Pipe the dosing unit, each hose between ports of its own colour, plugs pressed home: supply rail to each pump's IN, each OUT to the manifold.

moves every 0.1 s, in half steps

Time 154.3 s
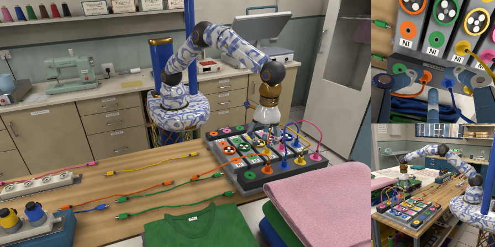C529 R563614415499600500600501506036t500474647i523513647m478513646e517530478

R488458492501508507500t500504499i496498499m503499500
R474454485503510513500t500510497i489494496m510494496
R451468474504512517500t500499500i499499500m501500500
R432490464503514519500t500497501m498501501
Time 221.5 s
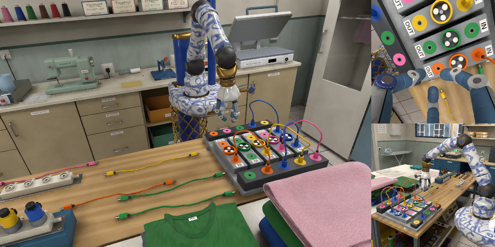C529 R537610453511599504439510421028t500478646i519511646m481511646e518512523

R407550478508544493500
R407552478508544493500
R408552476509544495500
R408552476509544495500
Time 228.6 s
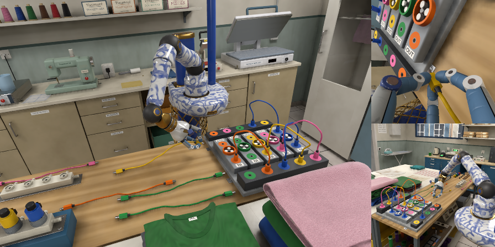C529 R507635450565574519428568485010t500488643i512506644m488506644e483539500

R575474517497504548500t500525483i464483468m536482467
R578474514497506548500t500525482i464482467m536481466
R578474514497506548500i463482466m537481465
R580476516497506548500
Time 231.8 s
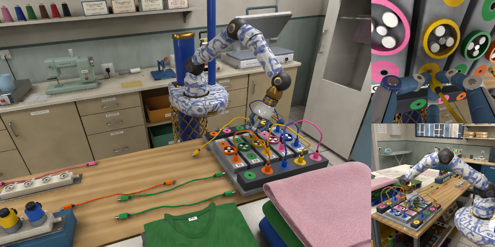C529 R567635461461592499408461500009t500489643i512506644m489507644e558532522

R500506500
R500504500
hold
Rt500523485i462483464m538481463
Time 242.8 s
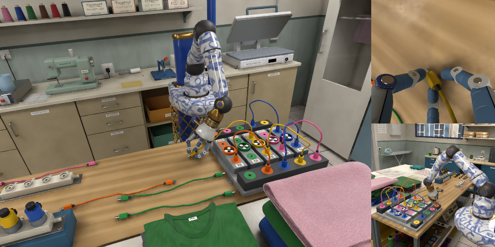C529 R499648448448585490583553517025t500480646i518510646m482510646e519530503

R500502500t500501500i499499500m501499500
R503502500t500509496i489494494m511494494
R504502502t500512494i485492491m515492491
Rt500512494i485492491m515492491
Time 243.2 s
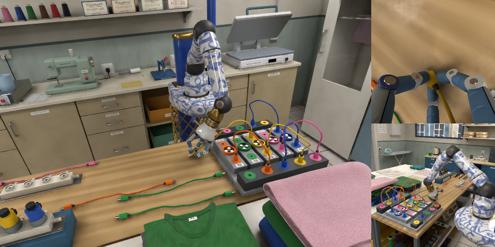C529 R500648448449585490584552517012t500485643i512507643m488506643e518530502

Rt500509496i488494494m512494494
Rt500512495i485492492m515492492
Rt500522487i473485480m527485479
Rt500528481i467481470m533481469
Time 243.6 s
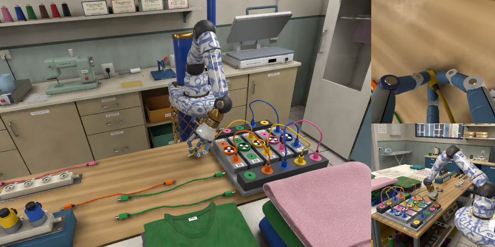C529 R500648448449585490584552517010t500486644i511506643m489506643e518530502

Rt500528480i467481469m533481468
R502502499
Rm533482469
Rt500527481
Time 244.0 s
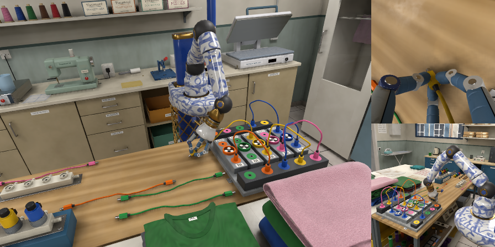C529 R500648448449585490584552517010t500487643i511506643m489506643e519530502

R500500500
R500498500
R500486500
R500472500
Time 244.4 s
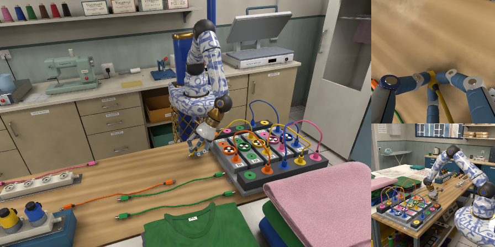C529 R500646448449585490584552517009t500487643i511506643m489506643e518530503

R500460500499500498500
R500454500
R500462500
R500474500
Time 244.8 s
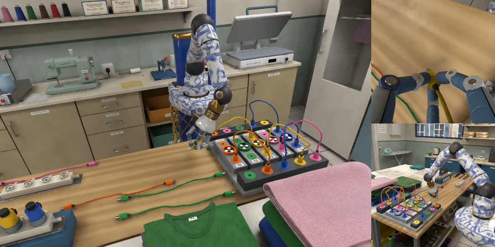C529 R500638448449586490584552517009t500487643i511506643m489506643e517525507

R500488500
R500496500
hold
hold
R504490505501502492500
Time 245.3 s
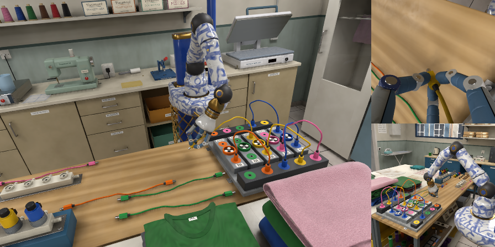C529 R500637448450586490584551517009t500487643i511506643m489506643e516524508

R508482512501504480500
R511468522504508465500
R518458530508514454500
R529454536505520451500
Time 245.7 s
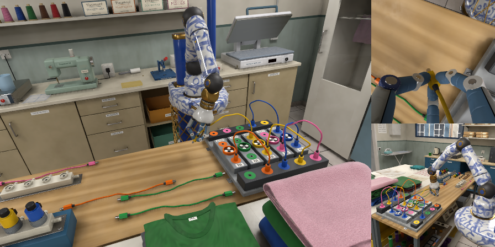C529 R504630454473596496596527511009t500487643i511506643m489506643e507518514

R537460542503526455500
R549470553501536467500
R557482559500546482500
R565488566499550490500
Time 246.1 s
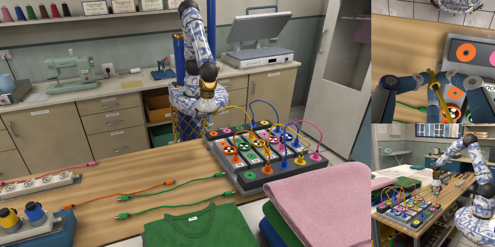C529 R515625465492600499598508484009t500487643i511506643m489506643e503511524

R568492566499552493500
R568492566499552493500
R566492567499552493500
R565490566499552493500
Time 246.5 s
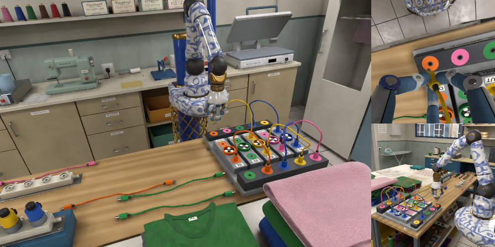C529 R529623479496600499586503449009t500487643i511506643m489506643e509506533

R566492564500552494500
R567494559500554494500
R570494553500556494500
R572496543500558497500
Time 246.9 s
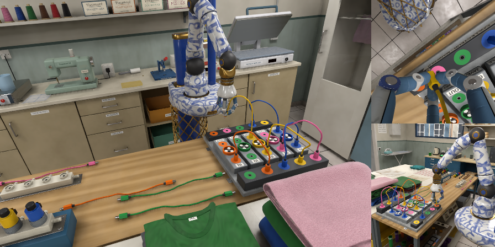C529 R543622491500600499560500420009t500487643i511506643m489506643e514503541

R575498535502560499500
R579500530502560499500
R577500528502562499500
R577500528500562500500
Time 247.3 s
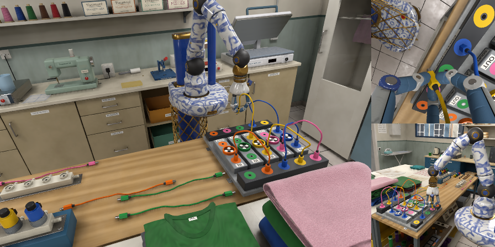C529 R560622497499600500520500402009t500487643i511506643m489506643e521503542

R579500527500562500500
R580500528499560498500
R579500527499558498500
R571500518497556503500
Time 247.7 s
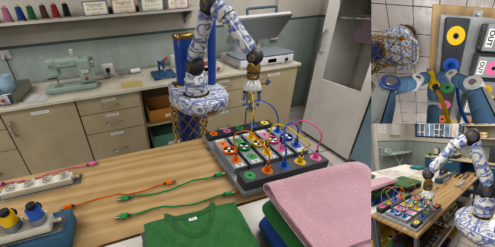C529 R576622503499600499477499403009t500487643i511506643m489506643e528505541

R563502509494554505500e542516490
R553504494486552512500e547520491
R544504483482552516500
R537506479479552518500
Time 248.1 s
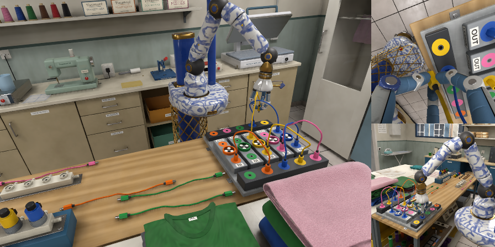C529 R586623501488599492444487419009t500487643i511506643m489506643e539509540

R534508475476552518500
R531510478475546517500
R527516482478538514500
R516524488484526509500
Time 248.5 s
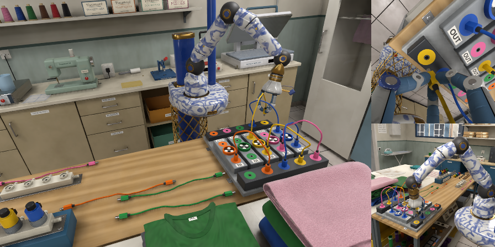C529 R592626497473595483424468443009t500487643i511506643m489506643e552516540

R508532493490514504500
R502528499
R499520498t500527482m534482468
R499510498
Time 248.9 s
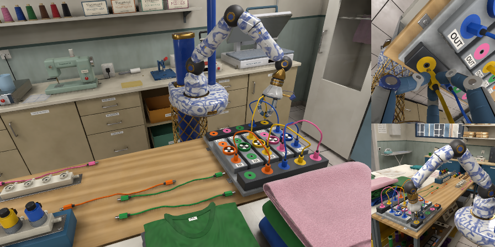C529 R593631496472594481422466447009t500487643i511506643m489506643e557519539

R500504500
hold
hold
R500502500
R500506500
